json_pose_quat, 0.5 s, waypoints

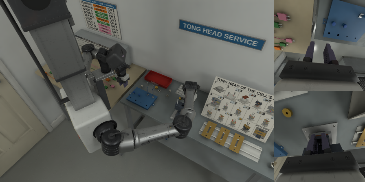R 647 -98 82, 0 0 -100, 44 -90 0, 16. L 326 269 149, 0 0 -100, 44 -90 0, 30. Base. Camera -13 -735 1215, 27 62 -74, 87 -48 -8
{"right": {"position": [0.647, -0.098, 0.082], "rotation": [0.002, 0.975, 0.223, 0.002], "gripper": 0.016}, "left": {"position": [0.326, 0.269, 0.149], "rotation": [0.001, 0.974, 0.225, 0.001], "gripper": 0.030}, "base": [0.000, 0.000, 0.000]}

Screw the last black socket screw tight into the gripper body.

{"right": {"position": [0.634, -0.104, 0.081], "gripper": 0.012}}
